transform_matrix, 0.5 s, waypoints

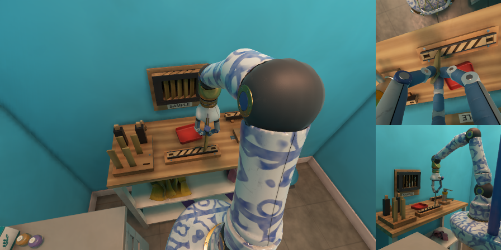R 452 -19 165, -3 -2 -100, 72 69 -4, 4, tips 0 -13 147, 8 5 145, -7 5 145. Base. Camera 18 137 708, 66 -12 -74, -18 -98 0
matrix: -0.690 0.723 -0.032 0.452 0.724 0.690 -0.021 -0.019 0.007 -0.038 -0.999 0.165; gripper: 0.004; thumb: 0.000 -0.013 0.147; index: 0.008 0.005 0.145; middle: -0.007 0.005 0.145
base: 0.000 0.000 0.000

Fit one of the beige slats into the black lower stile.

matrix: -0.690 0.723 -0.031 0.452 0.724 0.690 -0.022 -0.019 0.006 -0.037 -0.999 0.165; gripper: 0.012; thumb: 0.000 -0.018 0.146; index: 0.011 0.006 0.146; middle: -0.010 0.007 0.146
